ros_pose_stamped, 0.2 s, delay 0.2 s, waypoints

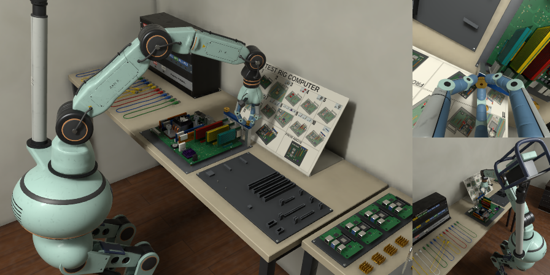R 547 -214 107, 0 0 -100, 3 100 0, 17, tips 0 -16 147, 15 8 146, -14 9 146. Base. Camera -409 -1246 891, 50 69 -52, 81 -59 0
pose: {position: {x: 0.5468, y: -0.2144, z: 0.1072}, orientation: {x: -0.014, y: -1.000, z: 0.002, w: 0.001}}
gripper: {position: 0.0167}
thumb: {thumb_x: 0.0000, thumb_y: -0.0160, thumb_z: 0.1466}
index: {index_x: 0.0146, index_y: 0.0077, index_z: 0.1464}
middle: {middle_x: -0.0142, middle_y: 0.0087, middle_z: 0.1460}
base: {forward: 0.0000, left: 0.0000, turn_left: 0.000}

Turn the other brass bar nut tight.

pose: {position: {x: 0.5471, y: -0.2146, z: 0.1081}, orientation: {x: -0.423, y: -0.906, z: 0.002, w: -0.002}}
gripper: {position: 0.0021}
thumb: {thumb_x: 0.0000, thumb_y: -0.0075, thumb_z: 0.1425}
index: {index_x: 0.0032, index_y: 0.0027, index_z: 0.1404}
middle: {middle_x: -0.0048, middle_y: 0.0018, middle_z: 0.1410}
base: {forward: -0.0001, left: -0.0001, turn_left: 0.000}
